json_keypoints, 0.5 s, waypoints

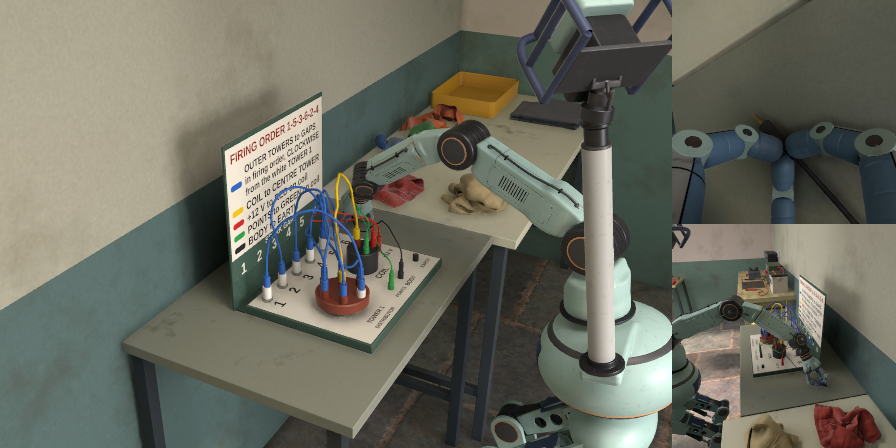R 694 -248 7, 40 -47 -79, -51 60 -62, 5, tips 0 -10 131, 11 4 132, -9 4 132. Base. Camera -216 1557 1048, 42 -78 -47, -88 -47 0
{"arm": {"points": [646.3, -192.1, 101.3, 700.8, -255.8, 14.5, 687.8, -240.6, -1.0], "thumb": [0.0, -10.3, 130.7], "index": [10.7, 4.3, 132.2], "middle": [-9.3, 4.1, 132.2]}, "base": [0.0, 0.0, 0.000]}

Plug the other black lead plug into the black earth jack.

{"arm": {"points": [646.8, -192.4, 111.4, 699.9, -254.4, 22.9, 689.6, -242.5, 10.6], "thumb": [0.0, -6.2, 129.9], "index": [0.8, 0.9, 126.1], "middle": [0.0, 0.7, 125.5]}}
